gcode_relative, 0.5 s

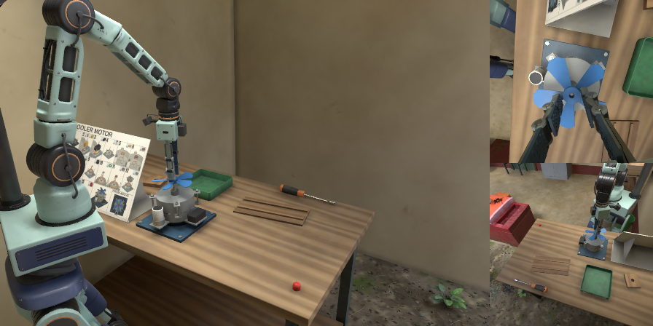R 388 98 194, 0 0 -100, 65 76 0, 34. Base. Camera -111 -1040 742, 52 76 -39, 82 -57 0

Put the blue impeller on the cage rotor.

G91 G1 X0.0 Y0.0 Z-4.5 A0.0 B0.0 C0.0 S16.8
